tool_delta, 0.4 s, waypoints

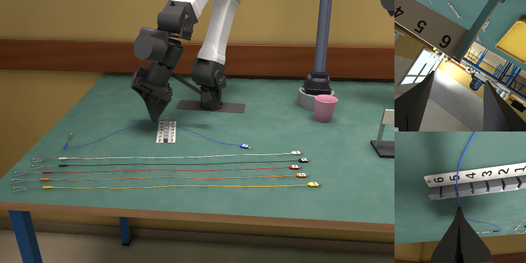R -109 407 887, -48 88 -4, 11 2 -99, 0. L 633 308 700, -47 39 -79, 86 39 -32, 75. Camera 435, 0 45 89, 100 0 0

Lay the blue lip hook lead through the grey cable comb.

R496501504500501500500
